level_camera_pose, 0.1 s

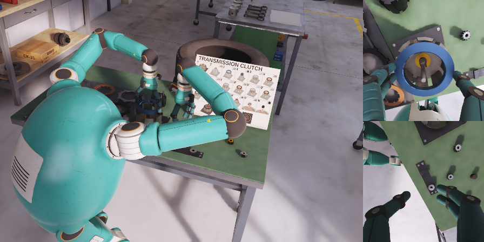R 64 774 1129, 1 100 1, 63 -1 77, 52, tips 0 -35 145, 12 34 146, -12 35 147. L -86 835 1321, 0 100 -1, 79 -1 -62, 112, tips 0 68 145, 12 -62 147, -12 -61 147. Base. Camera 945, 5 57 82, 100 -8 0
R516694532501600501563499577052t500500500i500500500m500500500 L479709580500600499579499438112t500500500i500500500m500500500 B500500500

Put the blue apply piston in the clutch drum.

Ri500501500 L478709580500600499579499438097t500485503i500512502m500512502
